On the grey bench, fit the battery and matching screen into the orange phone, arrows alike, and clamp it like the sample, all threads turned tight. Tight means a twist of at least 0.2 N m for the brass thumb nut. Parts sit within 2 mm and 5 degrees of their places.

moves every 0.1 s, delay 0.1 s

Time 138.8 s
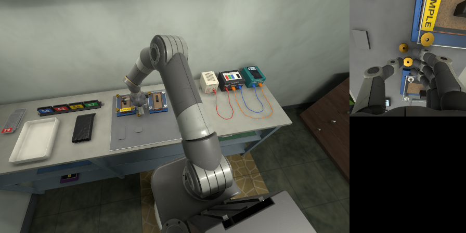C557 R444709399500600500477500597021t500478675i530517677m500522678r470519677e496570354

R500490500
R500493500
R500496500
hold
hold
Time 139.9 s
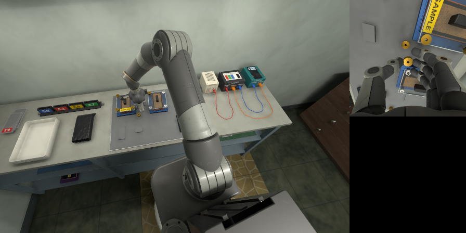C557 R444702399500600500451500587021t500478675i530517677m500522678r470519677e500566352

R500500500500457500500
R500500500500457500500
R500500500500457500500
R500500500500457500500
R500500500500460500500
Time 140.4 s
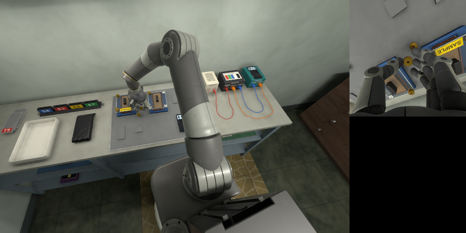C557 R444702399500600500402500522021t500478675i530517677m500522678r470519677e506569356

R502499501500473500500
R504499502500486500500m500494498r500499500
R506499502500490500500
R507499503500488500500e510502503
R508498504500485500500
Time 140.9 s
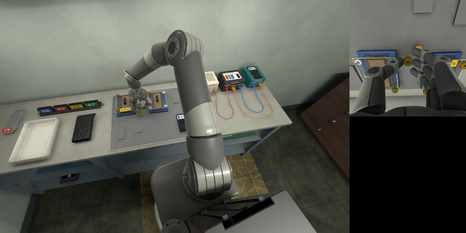C557 R446702399500600500401500489021t500478675i530517677m500522678r470518677e509570357

R510499505500483500500
R509499504500482500500
R510499505500482500500
R510499505500482500500
R510499504500483500500
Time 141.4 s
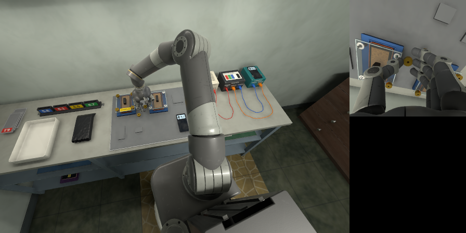C557 R451701402500600500410500457021t500478675i530517677m500522678r470518677e515571359

R510499504500483500500
R510499505500483500500
R510500505500487500500
R509500505500491500500
R508502504
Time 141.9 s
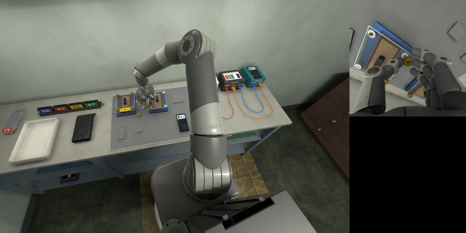C557 R456701404500600500426500432021t500478675i530517677m500522678r470518677e520571360

R505503503
hold
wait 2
R500500500
hold
R500500500500499500500
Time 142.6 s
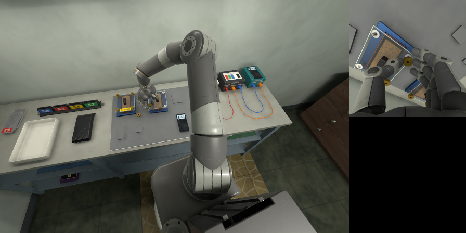C557 R458702406500600500428500431021t500478675i530517677m500522678r470518677e522572360

hold
hold
R500501500
hold
R500502499
R500504499
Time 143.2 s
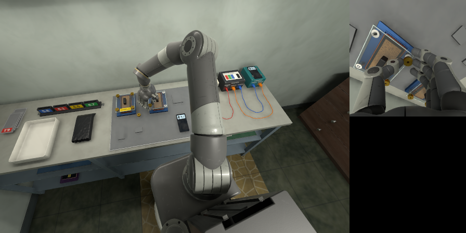C557 R458702406500600500428500430021t500478675i530517677m500522678r470518677e522572360

R501505500
R500505500
R500504500
R500504500
hold
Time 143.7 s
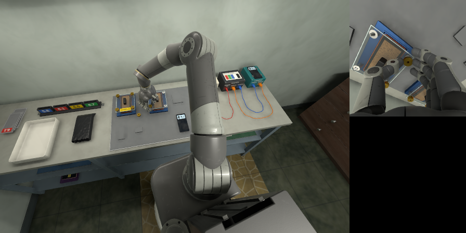C557 R458705406500600500428500430021t500478675i530517677m500522678r470518677e521574361

hold
hold
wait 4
R500500500501522499500t500507498i500498499m500493497r500499499e497498499
R500500500501544500500t500508498i500497499m500492498r500498500
R500500500500550500500
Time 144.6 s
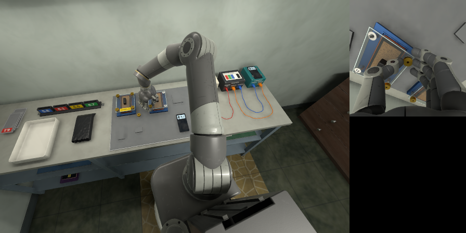C557 R458705406500600500419500441021t500477675i530517677m500522678r470518677e520574361

R500500499500550500500m500492498r500499500
R499500499500550500500r500499500
R499500499500550500500t500508498i500499500
R499501500500551500500r500499500
R499500500500552501500
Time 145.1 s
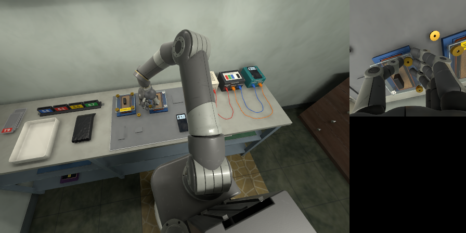C557 R458706405500600500405500533021t500478676i530515677m500522678r470516677e514570358

R499500500500552501500e489495495
R499501500500553500500t500507498
R499501501500553500500t500506498i500501500
R499500501500552500500r500501500
R499501501500552500500t500505498
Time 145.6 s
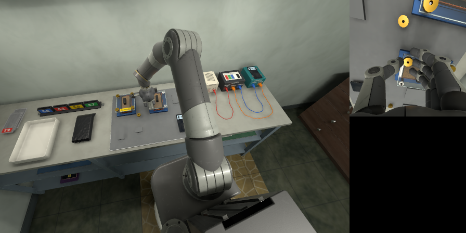C557 R458706405500600500478500598020t500478676i530514677m500522678r470516677e506566355

R500501501501553500500m500492498e485497493
R500500501501553500500t500506498
R500501501500552500500t500508498i500499500r500499500
R499501501500552500500
R500501501500553500500m500491498
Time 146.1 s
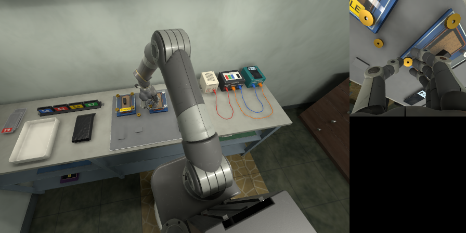C557 R458706406500600500571500570021t500478676i530515677m500521678r470516677e497564350

R500501501500553500500m500492498
R500501501500553500500t500506498m500493498
R501501501500553500500t500502499m500497499e484500491
R501501500500552500500t500499500m500499500
R501501500500536500500t500498500i500502500m500501500r500502500
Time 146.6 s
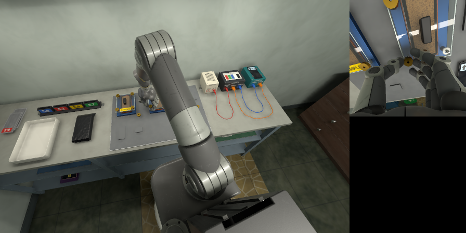C557 R458705406500600500594500466021t500478676i530514677m500523679r470515677e485564344

Rt500497500i500504500m500503500r500504500
R501501500500487500500t500496500i500505500m500504500r500505500
R501501500500464500500t500495500i500508501m500504500r500507501
R500500500500452500500t500497500i500507501m500501500r500506501
R500499500500449500500i500506501r500505501e519499510
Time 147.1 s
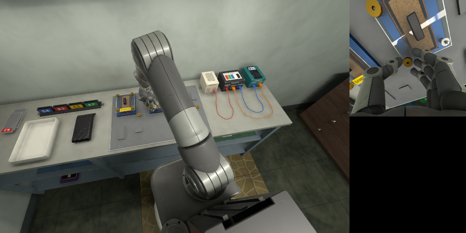C557 R458706406500600500595500470030t500474676i530519677m500527679r470520677e486564345

R500499500500449500500
R500500500500450500500m500499499
R500501500500450500500e519502510
R500501500500450500500
R501500500500450500500
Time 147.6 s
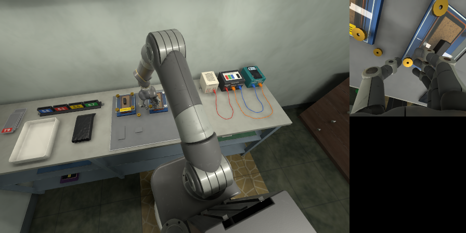C557 R458706406500600500578500563030t500472676i530525678m500526678r470525678e496564350

R500500499500450500500
R500500500500450500500
R500500500500449500500
R500500500500449500500e518506509
R500500500499450500500
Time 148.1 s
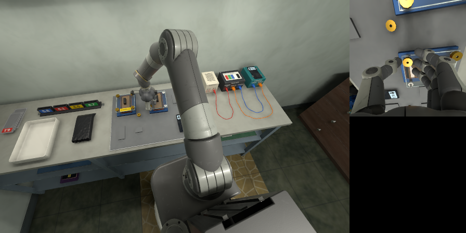C557 R458706406500600501492499600030t500472676i530525678m500526678r470524678e504566354

R500500500499450500500
R500500500500450500500
R500500500500450500500
R500500500500450499500
R500500500500450500500
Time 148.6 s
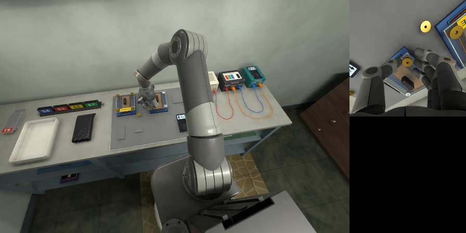C557 R458706406500600500413500549030t500472676i530525678m500526678r470525678e513570358

R500500500500450500500e515508506
R501500500500449500500
R501500500500450500500
R499500500500450500500
R499500499500449499500
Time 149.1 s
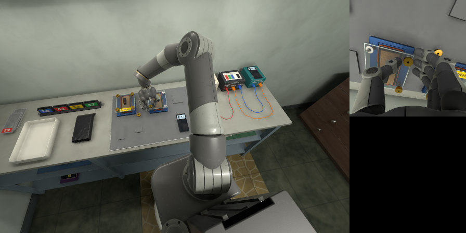C557 R458706406500600500415500447030t500472676i530525678m500526678r470525678e521574361

R500500500500450499500
R500500500500452500500e511508504
R501500500500452500500
R501500500500452500500
R499500500500452500500t500506499i500496500m500496500r500495500
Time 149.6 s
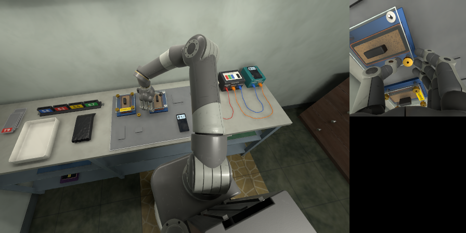C557 R458706406500600500485500401030t500472676i530525678m500526678r470525678e524577363

R500500500500452500500
R500500500500462500500t500506500i500496500m500496500r500495500
R500500500500481500500i500496500m500496500r500497500
Rt500502499i500499500m500499500r500499500
Rt500505498i500499499m500497499r500498499
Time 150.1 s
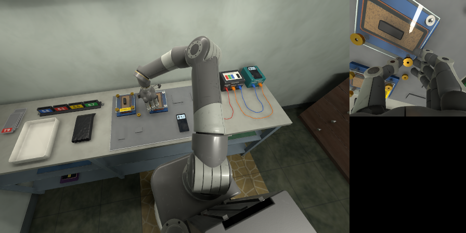C557 R458706406500600501555501416023t500477676i530520678m500523678r470520678e527579363

Rt500509496i500498499m500495498r500497498
R500500499500510500500r500497499
R500500499500529500500t500509497i500497499m500494498r500497499e489491496
R500500499500544500500e474480490
R500500499500550500500e470478487
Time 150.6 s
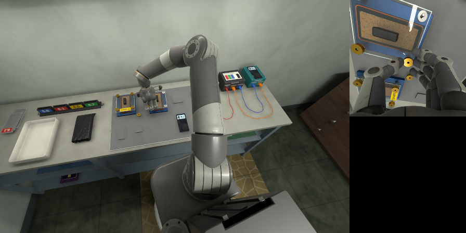C557 R458706406500600500528500404021t500479675i530517677m500522678r470516676e525577363

R500499499500551500500
R500499499500551500500
R500500499500552500500
R499499499500553500500m500493498
R499499499500554501500
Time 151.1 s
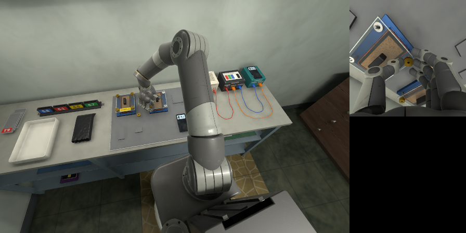C557 R458706406500600500435501424021t500479675i530517676m500523678r470516676e513570358

R499500499500554501500
R499499499500554500500
R499499499500554500500
R498499500500553500500
R498499500500553500500
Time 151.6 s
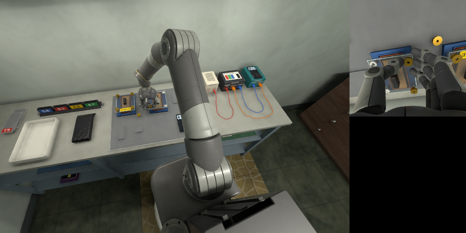C557 R459706406500600500404500527021t500479675i530516676m500523678r470516676e503566353

R498499500501554500500
R498499500501554500500
R498499501500553500500
R499499501500554501500
R499499502501554501500
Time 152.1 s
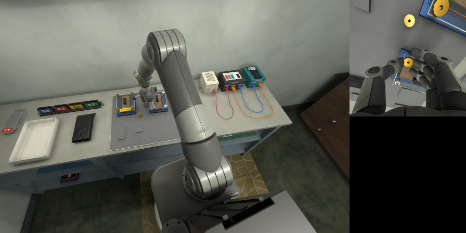C557 R459706405500600500474500597021t500479675i530516676m500523678r470516676e493564348

R499499502501553500500
R499499502500553500500
R499499502500554500500
R500499502500554500500
R500499502501554500500
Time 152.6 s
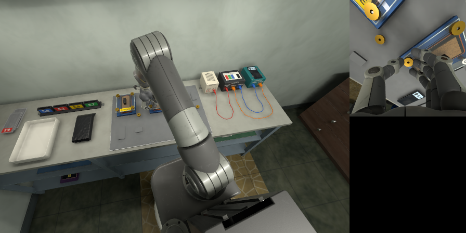C557 R458706405500600500562500579021t500479675i530516676m500523678r470516676e484564344

R500499502501554500500
R501499501500553500500
R501499501500553500500t500506498m500495498e483505490
R501499501500554500500t500502499m500498499
R501499501500550500500t500499500i500501500m500501500r500501500
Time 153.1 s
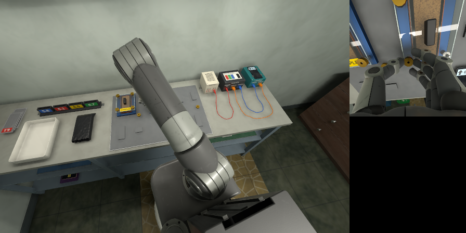C557 R458706405500600500599500486021t500479675i530516676m500523678r470516676e474566338

R501499500500530500500t500498500i500503500m500502500r500503500
R501500500501506499500t500497500i500504500m500503500r500504500
R501500500500479499500t500497500i500504500m500503500r500504500
R501500500500459500500m500501500
R500500500500451500500t500498500m500499500r500502500
